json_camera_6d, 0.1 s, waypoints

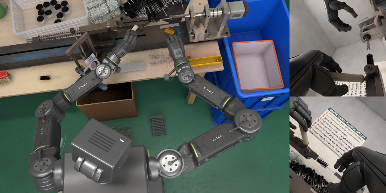R 107 -234 1191, -20 -47 86, -22 -83 -50, 31, tips 12 18 104, 18 61 105, 3 62 105, -10 62 102, -23 64 92. L -66 -275 1182, 16 -91 37, -81 9 57, 27, tips 13 -20 104, 18 -59 105, 4 -60 105, -10 -59 102, -23 -61 92. Base. Camera 1983, -4 -34 -94
{"right": {"position": [0.107, -0.234, 1.191], "rotation": [-0.954, 0.293, -0.064, -0.223, -0.835, -0.503], "gripper": 0.031, "thumb": [0.012, 0.018, 0.104], "index": [0.018, 0.061, 0.105], "middle": [0.003, 0.062, 0.105], "ring": [-0.010, 0.062, 0.102], "little": [-0.023, 0.064, 0.092]}, "left": {"position": [-0.066, -0.275, 1.182], "rotation": [0.559, 0.395, 0.729, -0.814, 0.092, 0.574], "gripper": 0.027, "thumb": [0.013, -0.020, 0.104], "index": [0.018, -0.059, 0.105], "middle": [0.004, -0.060, 0.105], "ring": [-0.010, -0.059, 0.102], "little": [-0.023, -0.061, 0.092]}, "base": [0.000, 0.000, 0.000]}

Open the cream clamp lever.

{"right": {"position": [0.071, -0.288, 1.204], "rotation": [-0.980, 0.199, -0.025, -0.152, -0.817, -0.557], "gripper": 0.031, "thumb": [0.012, 0.017, 0.104], "index": [0.018, 0.062, 0.105], "middle": [0.003, 0.062, 0.105], "ring": [-0.010, 0.062, 0.102], "little": [-0.023, 0.064, 0.092]}, "left": {"position": [-0.067, -0.247, 1.163], "rotation": [0.556, 0.392, 0.733, -0.816, 0.089, 0.571], "gripper": 0.025, "thumb": [0.013, -0.020, 0.105], "index": [0.018, -0.059, 0.105], "middle": [0.004, -0.056, 0.104], "ring": [-0.010, -0.059, 0.102], "little": [-0.023, -0.062, 0.092]}, "base": [0.000, 0.000, 0.000]}
